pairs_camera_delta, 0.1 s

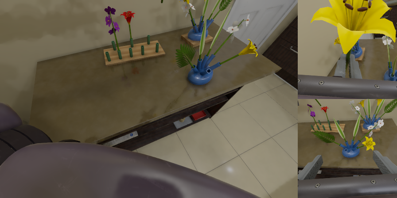R 387 -112 211, -41 -36 84, 88 -39 26, 110. L 47 -351 351, 59 -50 64, 68 73 -6, 7. Base. Camera 475, 0 -55 -83

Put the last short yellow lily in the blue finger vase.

R: position x=+0 y=+0 z=+0 | L: position x=+37 y=+35 z=-6 rotation rx=+2.0 ry=+0.0 rz=-1.8 grip=+1 | base forward=+0 left=+0 turn_left=+0.0
